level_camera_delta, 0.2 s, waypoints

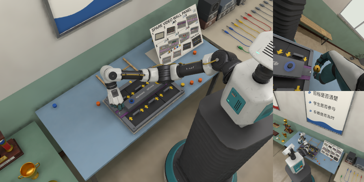R -108 1242 753, 0 100 0, 39 0 -92, 18, tips 16 29 124, 23 63 125, 6 61 125, -10 43 56, -22 42 51. Base. Camera 1367, -1 82 57, 100 1 0

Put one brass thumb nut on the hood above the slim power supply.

R500500500500500500485t501518494i499492498m499489495r500499500l501499500 B501498506
